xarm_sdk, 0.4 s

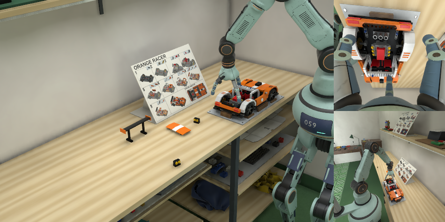R 142 -399 109, -18 -3 -98, -44 -89 11, 142, tips 0 -84 145, 73 42 145, -73 42 145. Base. Camera 1649 602 928, -65 -61 -45, -67 74 -5
arm.set_servo_cartesian([141.9, -398.6, 108.7, 173.8, 8.7, -27.0])
arm.set_gripper_position(850)
arm.move_thumb(0.0, -84.5, 144.9)
arm.move_index(73.2, 42.2, 145.2)
arm.move_middle(-73.3, 42.2, 144.9)
base.move(0.0, 0.0, 0.0)

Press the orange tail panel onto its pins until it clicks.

arm.set_servo_cartesian([127.0, -412.9, 109.9, 169.5, 7.2, -54.3])
arm.move_thumb(0.0, -84.8, 145.0)
arm.move_index(72.9, 42.7, 144.9)
arm.move_middle(-73.5, 42.5, 144.6)
base.move(0.1, -0.1, 0.0)
